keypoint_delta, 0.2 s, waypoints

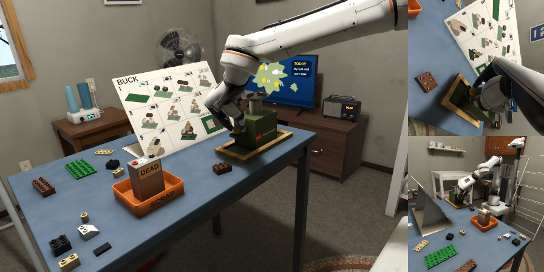R 71 301 796, 37 87 33, -66 0 75, 10, tips 17 44 176, 23 88 178, 9 63 89, -14 61 79, -31 59 73. Base. Camera 398, -3 37 93, 100 9 0

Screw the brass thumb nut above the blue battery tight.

R500499500503501496497501503t501498500i500501500m500500501r500500499l501500501 B500500500
